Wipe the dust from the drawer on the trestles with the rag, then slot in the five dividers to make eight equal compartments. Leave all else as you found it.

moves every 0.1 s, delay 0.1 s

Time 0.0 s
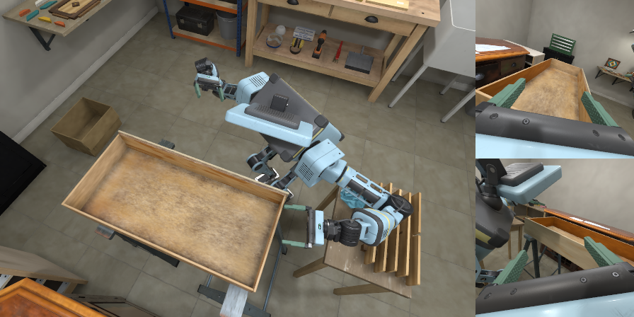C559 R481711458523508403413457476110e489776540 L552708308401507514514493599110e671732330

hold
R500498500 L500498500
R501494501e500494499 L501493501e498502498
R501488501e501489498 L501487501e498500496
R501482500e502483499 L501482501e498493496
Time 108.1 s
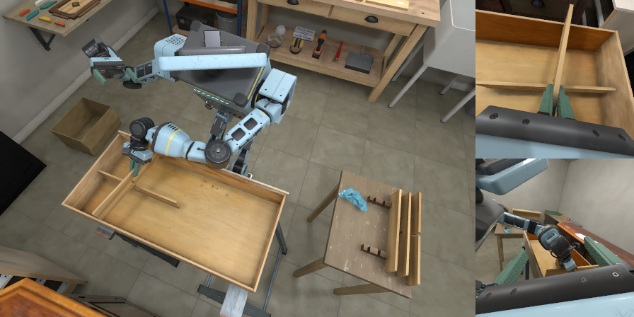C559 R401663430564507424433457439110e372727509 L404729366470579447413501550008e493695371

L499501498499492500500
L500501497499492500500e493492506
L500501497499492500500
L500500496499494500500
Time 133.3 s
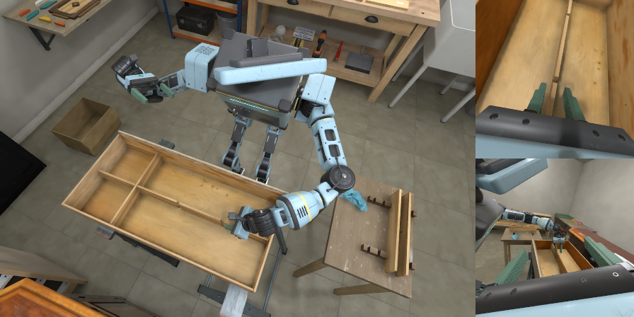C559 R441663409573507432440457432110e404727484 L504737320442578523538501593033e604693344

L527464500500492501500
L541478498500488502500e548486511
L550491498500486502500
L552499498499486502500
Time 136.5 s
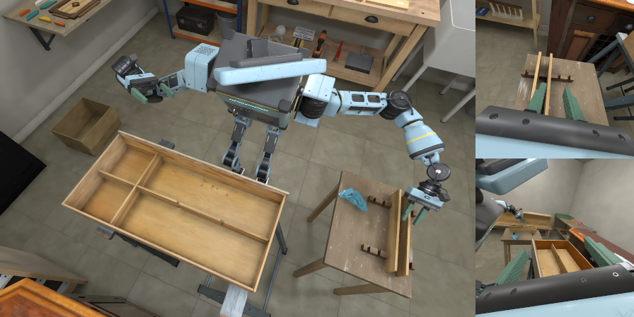C559 R441663409573507432440457432110e403727484 L686733317467564431410501544033e675684425

L530501502500493501500
L514501501
L504501500
hold
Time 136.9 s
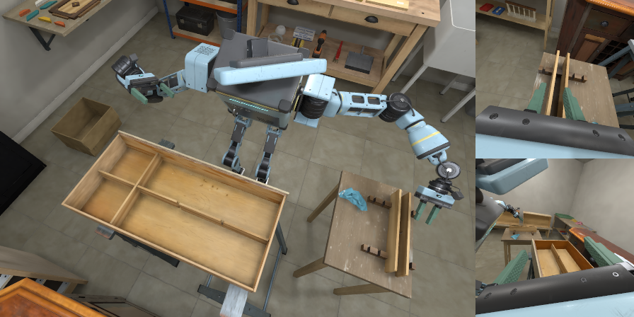C559 R441663409573507432440457432110e404727484 L695733318470564429408500538033e675686424

hold
hold
hold
L500518503507500497500
L501537505514500494500
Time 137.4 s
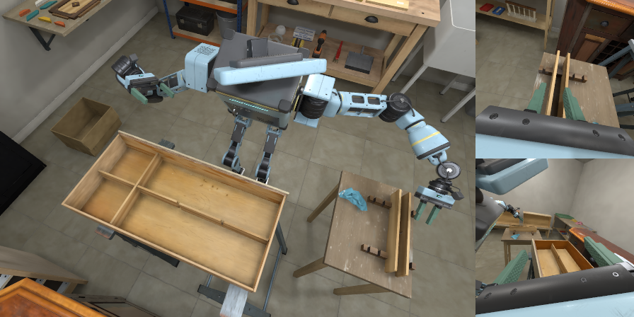C559 R441663410573507432440457432110e404727484 L695736318472567432408500538033e675685423

L501544504514499494500
L501542503510499496500
L501535502505500498500
L501526501
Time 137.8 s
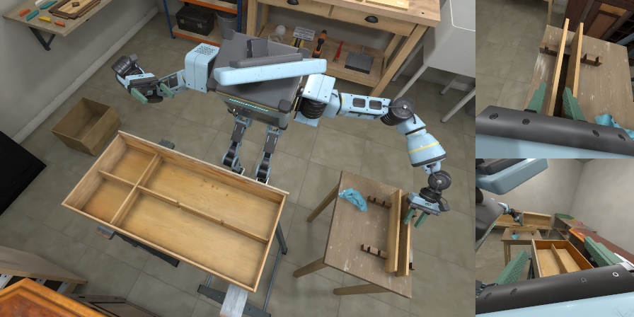C559 R441663409573507432440457432110e404727484 L695754320476579443408500538033e674685415

L500514500
hold
L500500500
L500500500500500500466
hold
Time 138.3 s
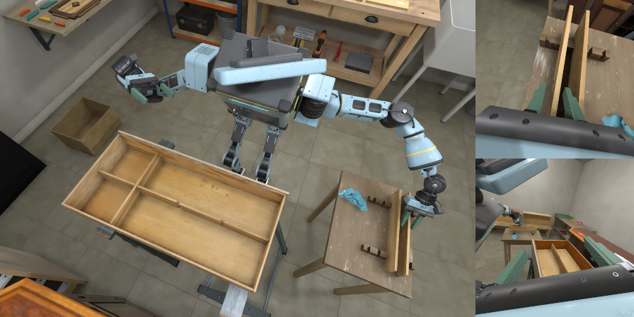C559 R441663409573507432440457432110e404727484 L695758320477579443408500538033e674686414

L500500500
hold
hold
hold
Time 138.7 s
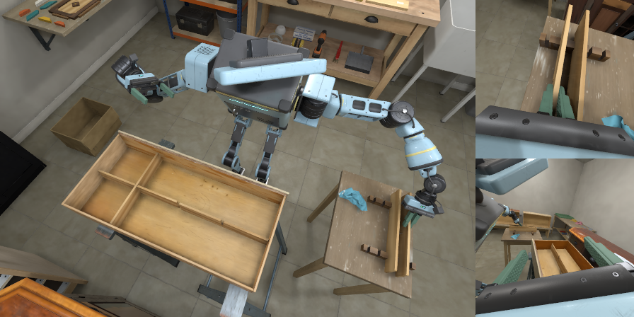C559 R441663409573507432440457432110e404727484 L695758320476579443408500538008e674686414

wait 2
L500488500e501499505
L500474500e501495510
L500460500e501490512
L500450501e501488513
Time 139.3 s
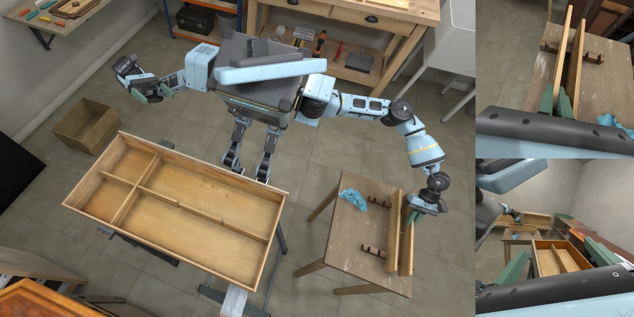C559 R441663409573507432440457432110e404727484 L695748320477579443407500538008e674683417

L498445501
L496446499
L484452496500502500500
L472459493500503500500
